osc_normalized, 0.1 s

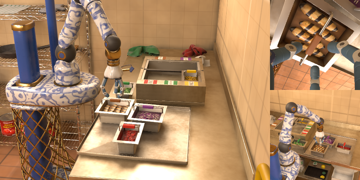R 367 -223 136, 0 0 -100, -6 -100 0, 50, tips 0 -33 147, 28 16 147, -29 16 147. Base. Camera 678 -1725 814, -13 91 -40, 99 14 -1

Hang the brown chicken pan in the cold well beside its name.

[-0.001, 0.000, -0.044, 0.000, 0.000, 0.000, 0.47, 0.000, 0.037, 0.000, -0.031, -0.012, 0.000, 0.031, -0.019, 0.000, 0.000, 0.000, 0.000]
